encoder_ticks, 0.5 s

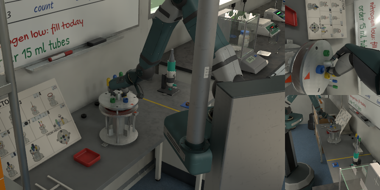R joints -30 30 128 -31 -47, 528 256 219, 55 -19 -81, 41 91 7, 10, tips 15 29 124, 17 64 125, 6 45 63. Torso joints 747. Base. Camera -896 620 956, 85 -28 -45, -30 -95 2
1705,2391,3507,1694,1517,10,15,29,124,17,64,125,6,45,63,747,0,0,2048

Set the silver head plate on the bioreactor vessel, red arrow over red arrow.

1704,2393,3508,1692,1517,0,17,51,117,18,44,117,6,45,63,747,0,0,2048
